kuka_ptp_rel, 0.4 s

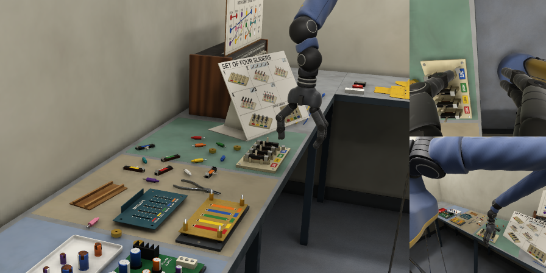R joints 56 97 -105 131 -45 -28 -30, 282 -561 913, 4 -2 -100, -79 61 -4, 102, tips 0 -63 177, 15 60 178, -15 62 178. Torso joints 924. Base. Camera 902 998 1465, -18 -93 -32, -98 18 2

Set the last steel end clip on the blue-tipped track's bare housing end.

PTP_REL {A1 2.48, A2 -0.52, A3 -0.18, A4 -1.83, A5 -2.68, A6 2.50, A7 15.63}
GRIP(77.4)
SET_thumb({thumb_x 0.0, thumb_y 5.5, thumb_z 0.0})
SET_index({index_x 0.0, index_y -14.1, index_z -0.1})
SET_middle({middle_x 0.0, middle_y -13.8, middle_z -0.1})
SET_torso({t1 -1.2})
